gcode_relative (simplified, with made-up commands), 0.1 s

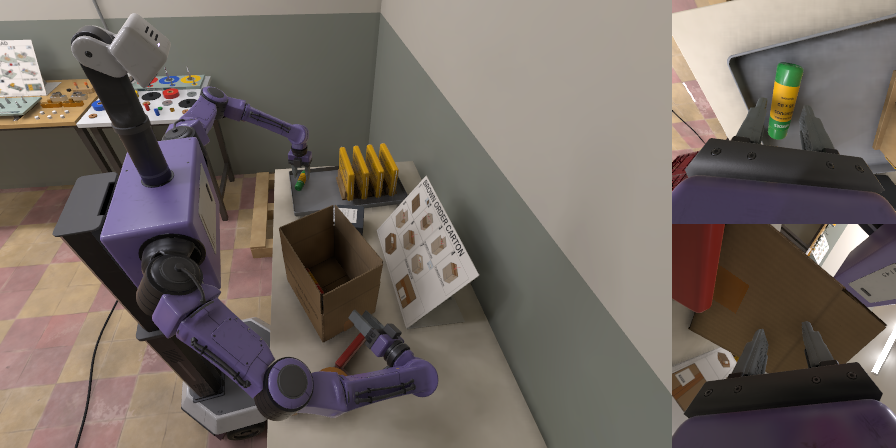R 470 -259 137, -38 92 -12, -68 -19 71, 49. L 442 515 49, 0 0 -100, 89 -46 0, 47. Base. Camera 288 -663 961, 18 67 -72, 97 -25 1

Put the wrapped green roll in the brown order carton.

T2 G91 G1 X-0.4 Y0.5 Z-4.6
